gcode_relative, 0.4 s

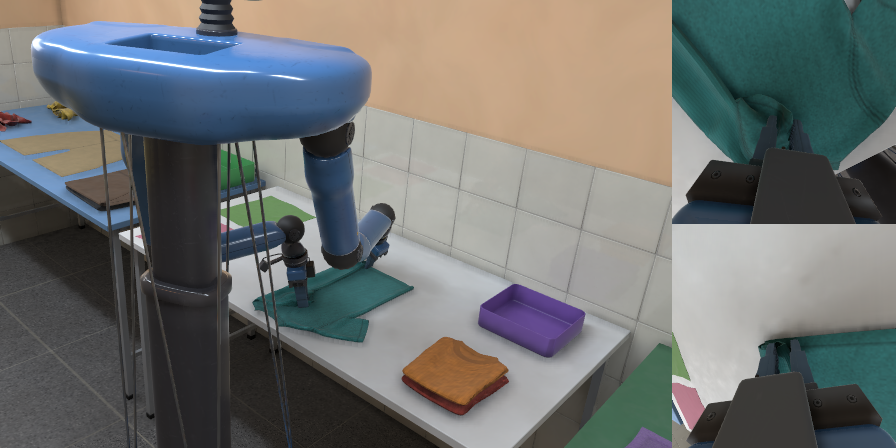R 628 -181 28, 39 26 -89, -41 -81 -42, 20. L 331 -86 26, 12 -15 -98, -94 -33 -7, 22. Base. Camera -1140 -636 953, 87 28 -40, 32 -94 5

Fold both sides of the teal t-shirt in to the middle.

T1 G91 G1 X-10.0 Y-17.5 Z8.7
T2 G91 G1 X-21.4 Y-7.6 Z4.6
